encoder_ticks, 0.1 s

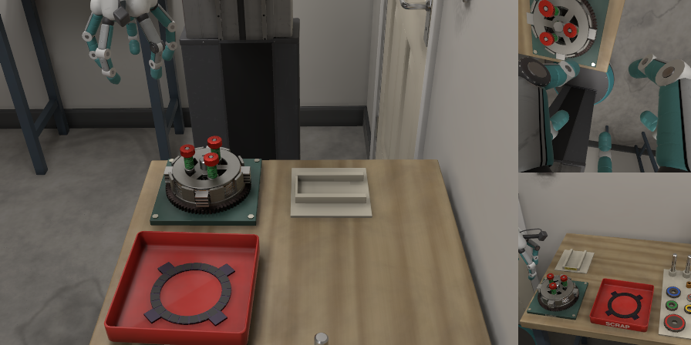R joints 20 8 132 1 39 111, 415 -124 1088, 0 0 -100, -65 -76 -1, 98, tips 0 -58 147, 54 -18 147, 33 46 147, -33 46 147, -54 -18 147. Torso joints 816. Base. Camera 1372 173 1562, -80 -8 -59, -7 100 -5
2271,2139,3554,2054,2497,3307,98,0,-58,147,54,-18,147,33,46,147,-33,46,147,-54,-18,147,816,0,0,2048

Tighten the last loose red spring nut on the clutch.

2303,2117,3561,2045,2514,3214,118,0,-68,147,66,-22,147,40,56,147,-40,56,147,-66,-22,147,816,0,0,2048
